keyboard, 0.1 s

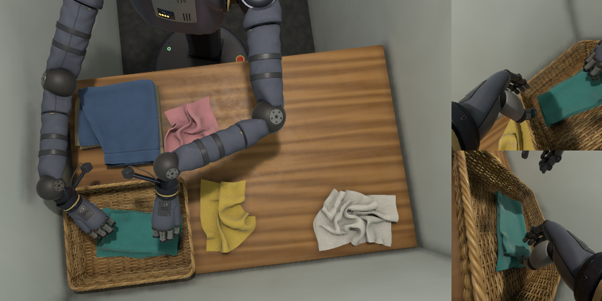R -389 1080 -125, 0 95 -32, 80 -19 -57, 29, tips 15 25 124, 21 69 126, 4 70 125, -12 70 121, -28 72 109. L -184 977 -118, -9 95 -31, 6 31 95, 50, tips 14 -14 124, 21 -79 125, 4 -79 125, -13 -80 122, -28 -81 109. Base. Camera 1169, 0 100 10, 100 0 0

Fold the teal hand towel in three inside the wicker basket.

R> f8 w1
